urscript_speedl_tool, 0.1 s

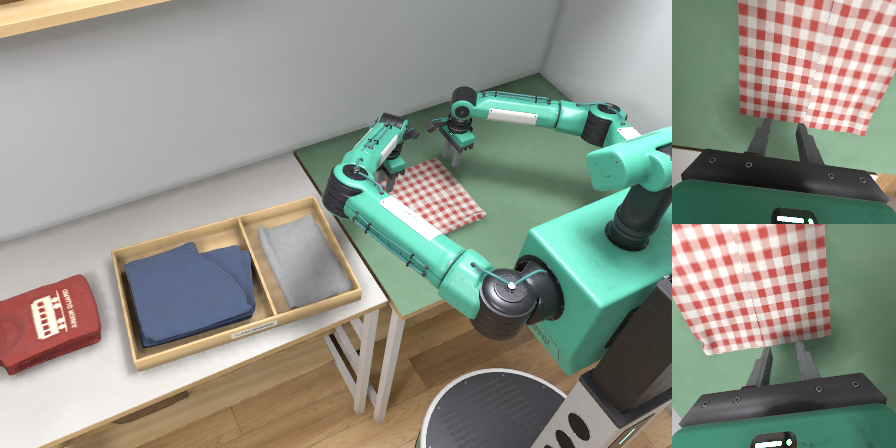R 383 1288 1355, 0 100 0, -46 0 89, 35. L 177 1290 1246, 1 100 -1, 45 -1 -89, 37. Base. Camera 2166, 2 76 64, 100 -3 0

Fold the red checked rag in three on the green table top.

speedl(in_tool([0.001, 0.122, 0.050, 0.00, 0.00, 0.00]), a=5) # right
rq_move(174) # right
speedl(in_tool([0.004, -0.116, 0.051, 0.01, -0.08, -0.04]), a=5) # left
rq_move(170) # left
set_base([0.000, 0.000, 0.00])
